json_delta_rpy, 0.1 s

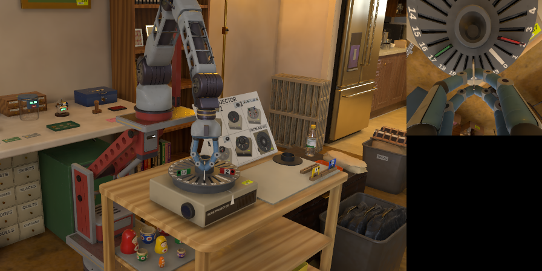R 750 -242 1020, 9 -8 -99, 71 71 1, 0, tips 18 -8 147, 18 6 147, -18 4 146, -18 -5 145. Base. Camera 1654 -1188 1542, -66 68 -31, 71 70 3

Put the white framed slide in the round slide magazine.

{"arm": {"position": {"x": 0.2, "y": 0.9, "z": -1.7}}}
